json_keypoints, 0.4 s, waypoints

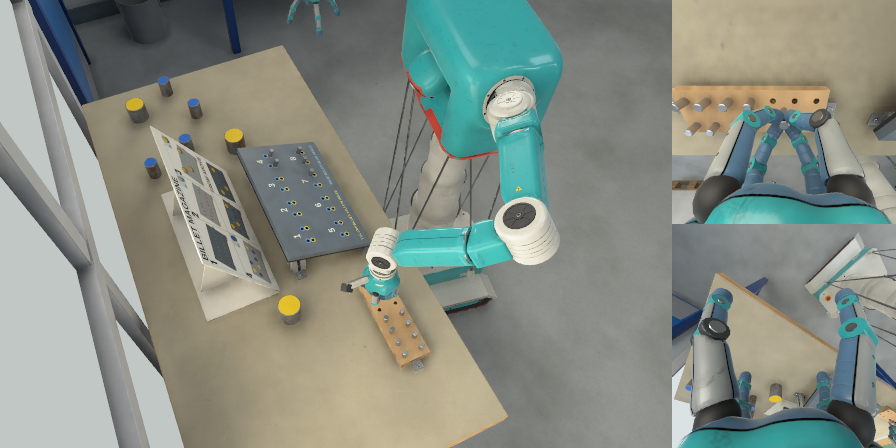R 322 -398 215, 0 0 -100, 0 100 0, 126, tips 0 -73 123, 72 0 123, 0 72 123, -72 0 123. L 374 453 74, 1 0 -100, 82 -57 1, 6, tips 0 10 122, 10 0 122, 0 -10 123, -10 0 122. Base. Camera 625 998 1303, -14 -52 -84, -97 26 0
{"right": {"points": [322.2, -398.3, 335.5, 322.0, -471.4, 215.5, 322.0, -325.3, 215.5], "thumb": [0.0, -72.6, 123.2], "index": [72.4, 0.0, 123.3], "middle": [0.0, 72.4, 123.3], "ring": [-72.4, 0.0, 123.3]}, "left": {"points": [372.7, 453.2, 193.7, 384.3, 445.9, 73.8, 363.0, 460.8, 73.6], "thumb": [0.0, 9.8, 122.1], "index": [9.7, 0.0, 122.2], "middle": [0.0, -9.7, 122.6], "ring": [-9.8, 0.0, 122.5]}, "base": [0.0, 0.0, 0.000]}

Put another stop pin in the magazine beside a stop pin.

{"right": {"points": [322.2, -398.7, 335.3, 322.1, -471.8, 215.3, 322.1, -325.7, 215.3]}, "left": {"points": [372.6, 309.9, 220.2, 396.7, 307.9, 102.2, 380.4, 319.4, 100.4], "thumb": [0.0, -5.0, 112.4], "index": [-11.8, 0.0, 107.8], "middle": [0.0, 12.3, 107.6], "ring": [12.1, 0.0, 107.5]}}
